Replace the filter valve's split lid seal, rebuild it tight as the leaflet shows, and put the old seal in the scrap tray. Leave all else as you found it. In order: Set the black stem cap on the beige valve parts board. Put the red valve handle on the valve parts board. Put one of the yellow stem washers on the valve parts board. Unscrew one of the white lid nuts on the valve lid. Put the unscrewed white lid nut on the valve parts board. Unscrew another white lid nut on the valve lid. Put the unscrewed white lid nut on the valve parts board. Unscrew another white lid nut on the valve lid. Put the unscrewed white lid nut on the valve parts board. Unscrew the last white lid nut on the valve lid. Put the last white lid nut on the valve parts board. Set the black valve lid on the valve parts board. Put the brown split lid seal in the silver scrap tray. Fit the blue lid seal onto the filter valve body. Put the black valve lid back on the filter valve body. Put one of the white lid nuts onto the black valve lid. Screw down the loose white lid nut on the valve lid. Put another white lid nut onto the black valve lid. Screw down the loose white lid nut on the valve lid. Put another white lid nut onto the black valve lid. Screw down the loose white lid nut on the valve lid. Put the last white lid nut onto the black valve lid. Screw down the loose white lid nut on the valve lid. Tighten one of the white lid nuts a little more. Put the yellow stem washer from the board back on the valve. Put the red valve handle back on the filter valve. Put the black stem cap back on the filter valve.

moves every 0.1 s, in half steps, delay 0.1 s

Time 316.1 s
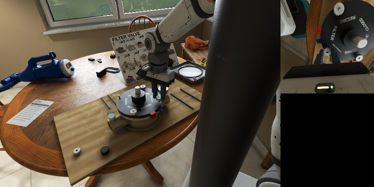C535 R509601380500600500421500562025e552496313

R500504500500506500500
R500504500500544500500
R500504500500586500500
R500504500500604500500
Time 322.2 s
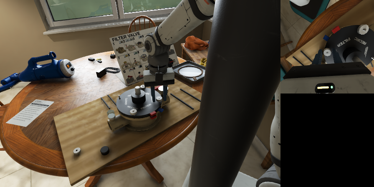C535 R509602380500600500405500470033e552496313

R500498500500478500500
R500500500
R500500500500500500480
R500500500
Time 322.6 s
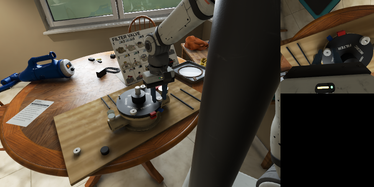C535 R509602380500600500406500466033e552496313

hold
hold
hold
hold
R500500500500546500500
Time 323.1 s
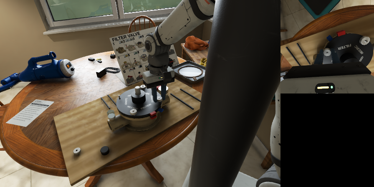C535 R509602380500600500406500466025e552496313

R500500500500592500500
R500500500500610500500
R500500500500610500500
R500500500498610501500
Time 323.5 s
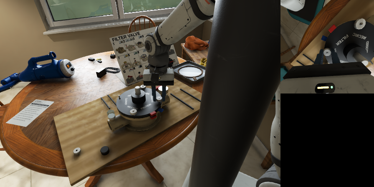C535 R509602380500600501408500540025e552496312

R500500500498610501500
R500500500497610499500
R500500500497610499500
R500500500498612501500
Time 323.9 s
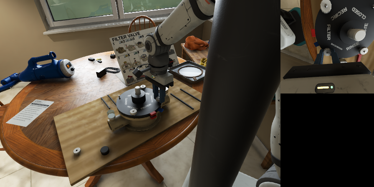C535 R509602380500600500468500595025e552496313

R500500500498612501500
R500500500497610499500
R500500500497610499500
R500500500498610501500
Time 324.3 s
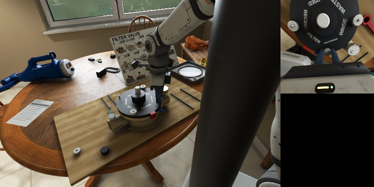C535 R509602380500600500549500587025e552496313

R500500500498610501500
R500500500498610501500
R500500500498612501500
R500500500498612501500
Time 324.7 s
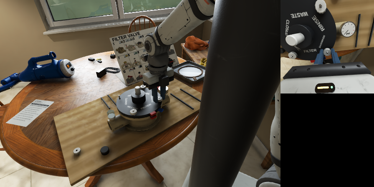C535 R509602380500600500595500532025e552496313

R500500500500610500500
R500500500500610500500
R500500500500610500500
R500500500500610500500
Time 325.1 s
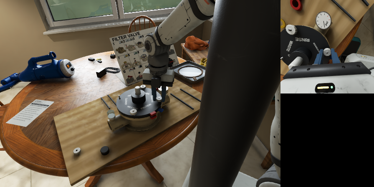C535 R509602380500600500587500451025e552496313

R500500500500610500500
R500500500498610501500
R500500500498610501500
R500500500500612500500
